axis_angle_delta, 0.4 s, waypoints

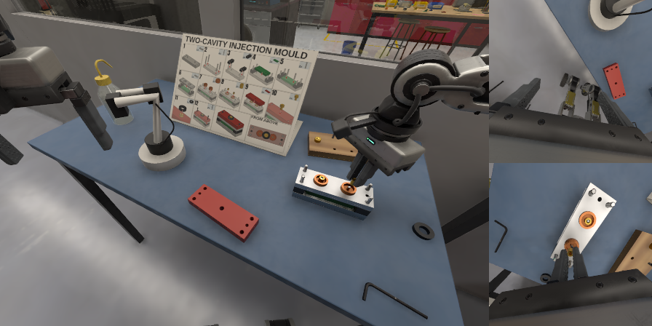R 369 -261 939, 0 0 -100, 97 25 0, 10. L 350 250 1071, 0 0 -100, 20 -98 0, 110. Base. Camera 121 -5 1252, 70 -5 -71, -6 -100 0

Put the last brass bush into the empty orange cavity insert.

right position: 0.2 0.1 -1.0; rotation: -0.75 -0.66 0.00 0.7; gripper: 0.0
base: 0.0 0.0 0.0
